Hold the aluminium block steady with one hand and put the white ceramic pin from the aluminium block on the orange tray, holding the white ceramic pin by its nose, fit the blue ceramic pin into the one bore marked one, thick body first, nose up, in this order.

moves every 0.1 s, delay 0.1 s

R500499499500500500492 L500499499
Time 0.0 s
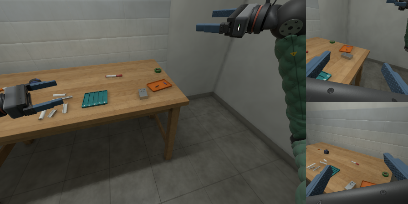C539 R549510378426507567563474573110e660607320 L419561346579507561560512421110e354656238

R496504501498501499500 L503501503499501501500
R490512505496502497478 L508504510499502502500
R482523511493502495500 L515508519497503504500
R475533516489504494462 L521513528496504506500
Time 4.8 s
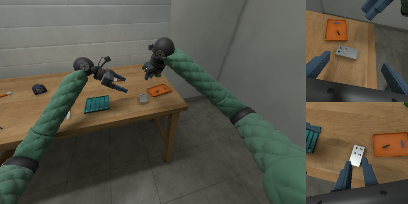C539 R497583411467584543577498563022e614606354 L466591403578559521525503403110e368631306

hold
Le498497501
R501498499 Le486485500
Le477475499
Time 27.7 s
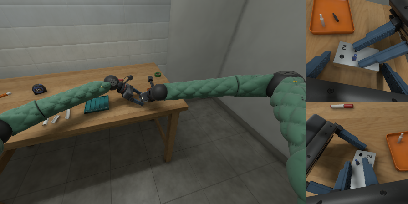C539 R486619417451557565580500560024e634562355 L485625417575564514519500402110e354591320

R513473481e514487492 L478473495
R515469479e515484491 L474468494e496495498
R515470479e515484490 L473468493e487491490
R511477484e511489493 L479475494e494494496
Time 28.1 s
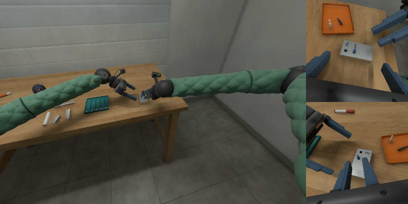C539 R492608410451557566580500560024e640555351 L475613415575564514519500402110e348586316

R508483489e506493495 L485481497e495492497
R504492494 L493492498e499497500
Le502501502
hold
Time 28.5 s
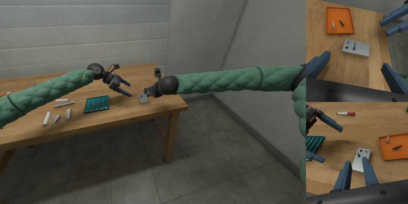C539 R495602406451557565580500560024e645551348 L469607414575564514519500402110e344582313

hold
hold
hold
L500498499
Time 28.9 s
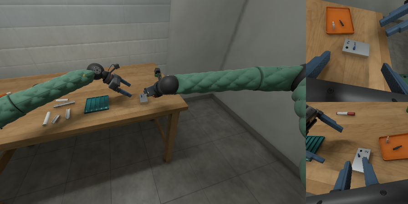C539 R495602406451558565580500560024e645551348 L469607414575564514519500402110e344582312

hold
hold
hold
hold
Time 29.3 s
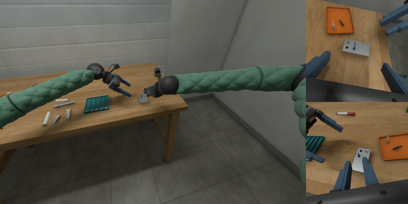C539 R495602406451558565580500560024e645551348 L469607414575564514519500402110e344582312

done
